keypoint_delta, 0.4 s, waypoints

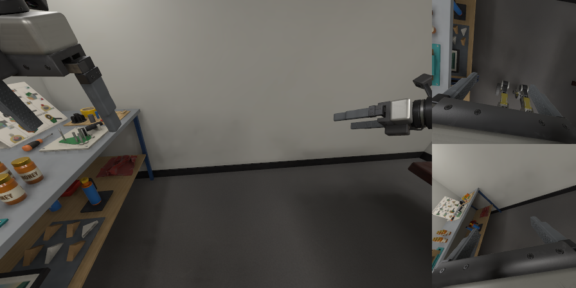R 387 172 427, -52 44 73, 84 38 38, 110. L -211 85 213, -1 97 25, 100 1 0, 110. Base. Camera 425, 0 50 86, 100 0 0

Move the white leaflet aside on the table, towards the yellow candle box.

R503500494493486494481514489 B500500500
